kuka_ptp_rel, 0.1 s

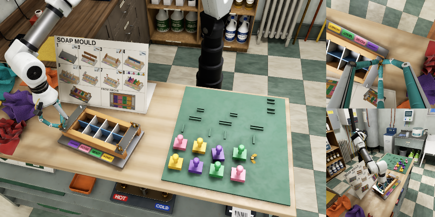R joints 53 122 -114 53 -35 63 -104, -59 -883 93, 0 -1 -100, -96 -29 0, 10, tips 0 -12 200, 9 5 200, -10 6 201. Torso joints 397. Base. Camera 708 -1007 914, -49 42 -76, 70 71 -6

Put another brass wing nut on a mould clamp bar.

PTP_REL {A1 0.38, A2 -0.33, A3 -0.50, A4 -0.37, A5 0.14, A6 -0.08, A7 -0.15}
GRIP(0.0)
